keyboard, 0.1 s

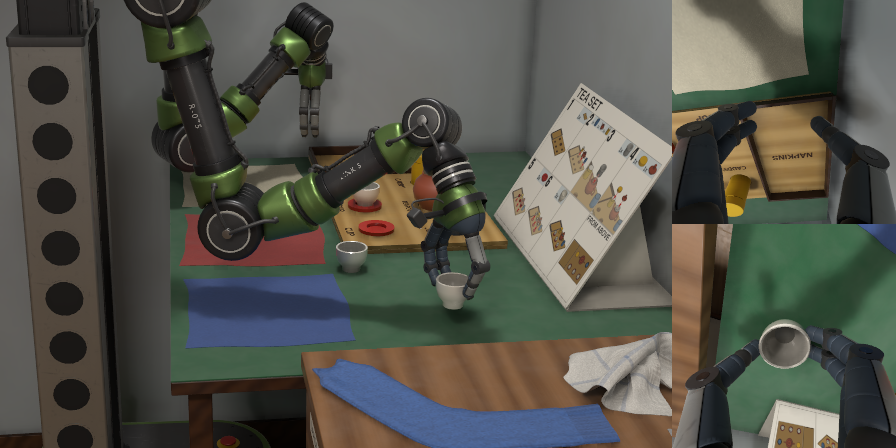R 190 677 1519, 1 100 0, -55 1 83, 45, tips 0 -31 145, 12 31 147, -12 30 147. L -40 659 2287, 0 100 0, 8 0 100, 59, tips 0 39 145, 12 -38 147, -12 -38 146. Base. Camera 763, 1 36 93, 100 -2 0

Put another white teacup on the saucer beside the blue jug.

R> a3 r2 w16 q1 x15
